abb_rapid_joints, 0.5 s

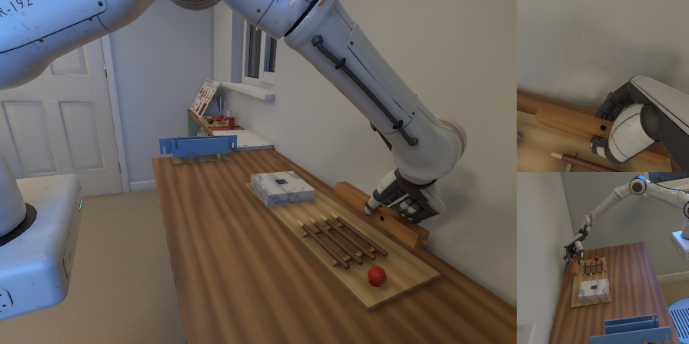R joints 19 56 70 48 45 -59, 830 -75 88, 0 52 -85, 100 -7 -5, 30, tips 21 40 176, 33 91 178, 9 92 177, -14 59 81, -31 59 73. Torso joints 522. Base. Camera 276 -442 404, 44 81 -38, 89 -46 6
MoveAbsJ [18.9,56.1,69.9,48.3,45.4,-59.1], vmax, fine, tool0;
g_MoveTo 30.3;
Set_thumb [21.0,40.0,176.3];
Set_index [33.4,91.3,177.9];
Set_middle [9.1,91.8,177.5];
Set_ring [-14.3,59.3,80.5];
Set_little [-30.9,58.7,72.7];
Set_torso [522.5];
Set_base [0.0,0.0,0.0];

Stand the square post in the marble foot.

MoveAbsJ [14.7,50.8,71.1,24.8,52.1,-9.9], vmax, fine, tool0;
g_MoveTo 15.6;
Set_thumb [23.4,64.4,168.8];
Set_index [31.6,78.4,174.0];
Set_middle [8.6,80.9,173.6];
Set_ring [-14.3,61.1,79.6];
Set_little [-30.9,59.6,71.8];
Set_base [0.1,0.0,0.0];
